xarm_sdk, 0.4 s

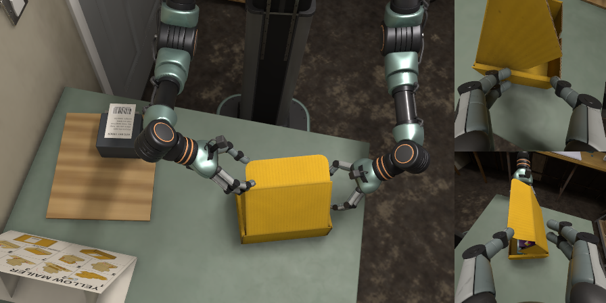R 523 -89 265, -1 82 -57, 98 14 18, 53, tips 0 -35 146, 12 35 147, -12 35 147. L 484 146 89, 13 -68 -72, -95 -28 10, 63, tips 0 41 145, 12 -39 146, -12 -39 147. Base. Camera 971 -113 1278, -44 -2 -90, -6 100 1
right.set_servo_cartesian([522.8, -88.9, 265.0, 162.9, -53.1, 111.7])
right.set_gripper_position(357)
right.move_thumb(0.0, -35.4, 145.6)
right.move_index(11.5, 34.6, 146.7)
right.move_middle(-11.5, 34.5, 146.7)
left.set_servo_cartesian([484.0, 145.7, 88.6, 172.0, -43.5, -68.0])
left.set_gripper_position(427)
left.move_thumb(0.0, 41.5, 145.4)
left.move_index(11.5, -38.6, 146.0)
left.move_middle(-11.5, -39.4, 146.8)
base.move(0.0, 0.0, 0.0)

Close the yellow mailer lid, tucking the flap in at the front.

right.set_servo_cartesian([524.5, -35.2, 263.3, 156.7, -49.2, 129.2])
right.set_gripper_position(338)
right.move_thumb(0.0, -34.5, 145.1)
right.move_index(11.5, 33.3, 147.2)
right.move_middle(-11.5, 33.3, 147.3)
left.set_servo_cartesian([481.0, 145.6, 78.1, 171.5, -42.6, -67.9])
left.set_gripper_position(436)
left.move_thumb(0.0, 41.2, 145.8)
left.move_index(11.5, -41.4, 146.9)
left.move_middle(-11.5, -39.6, 146.8)
base.move(0.2, -0.2, 0.0)
